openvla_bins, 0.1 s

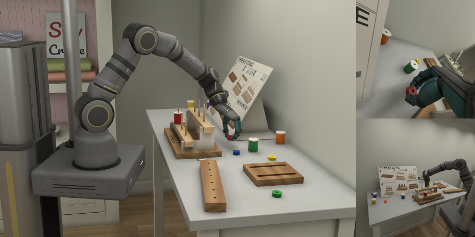R 182 60 1402, 0 97 26, 62 20 -76, 19, tips 13 23 104, 20 54 105, 5 55 106. Base. Camera 465, 0 -97 -26

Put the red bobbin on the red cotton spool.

125 108 129 128 120 126 14 128 128 128 128 128 128 128 128 128 128 128 128
